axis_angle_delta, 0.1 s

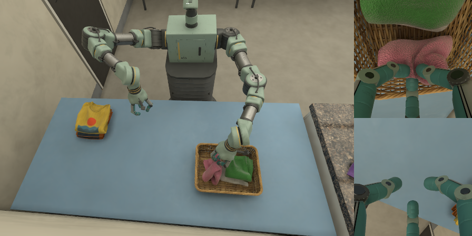R 476 -244 1009, 8 0 -100, 0 -100 0, 36, tips 0 -26 146, 23 13 146, -23 13 146. L 697 152 913, 13 -26 -96, 87 49 -1, 6, tips 0 13 145, 11 -6 143, -5 -5 146. Base. Camera 986 37 1835, -49 -10 -87, -8 99 -7

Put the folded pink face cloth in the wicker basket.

right position: 0.0 0.0 0.0; gripper: 3.6; thumb: 0.0 0.0 0.0; index: 0.0 0.0 0.0; middle: 0.0 0.0 0.0
left position: 0.1 0.9 -0.2; rotation: -1.00 -0.01 0.00 1.5; gripper: 3.1; thumb: 0.0 -2.8 -1.9; index: -3.0 1.7 -2.6; middle: 3.4 2.1 -3.4
base: 0.0 0.0 0.0
